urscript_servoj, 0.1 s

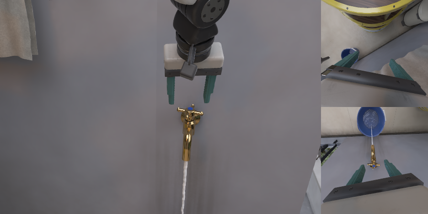R joints 29 63 30 72 -19 37 -61, 783 -206 804, 28 34 -90, -82 56 -4, 68. L joints -9 12 0 136 -16 34 23, 418 118 939, 0 0 -100, 0 100 0, 110. Camera 346 -688 1127, 52 71 -48, 81 -59 1
servoj([0.5133, 1.0983, 0.5309, 1.2581, -0.3326, 0.6432, -1.0627]) # right
rq_move(97) # right
servoj([-0.1597, 0.2173, -0.0021, 2.3699, -0.2835, 0.5961, 0.3956]) # left
rq_move(0) # left

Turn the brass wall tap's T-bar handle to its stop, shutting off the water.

servoj([0.5512, 1.2227, 0.6490, 1.1241, -0.3553, 0.6993, -1.2990]) # right
servoj([-0.1601, 0.2176, -0.0020, 2.3693, -0.2836, 0.5974, 0.3961]) # left
